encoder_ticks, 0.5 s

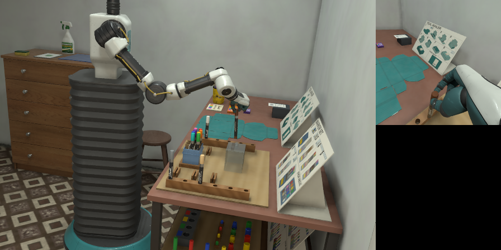R joints 39 4 76 42 -77 -10, 629 -116 225, -3 49 -87, 92 35 17, 3, tips 15 33 124, 17 59 125, 7 44 66, -10 41 58, -21 41 53. Torso joints 455. Base. Camera 411 -1879 731, -1 95 -32, 100 3 7
2486,2090,2918,2525,1171,1931,3,15,33,124,17,59,125,7,44,66,-10,41,58,-21,41,53,455,0,0,2048

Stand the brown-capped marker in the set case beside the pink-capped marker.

2334,2254,3206,2731,1036,1987,0,18,51,118,19,43,119,7,45,63,-11,42,56,-21,41,51,455,0,0,2048
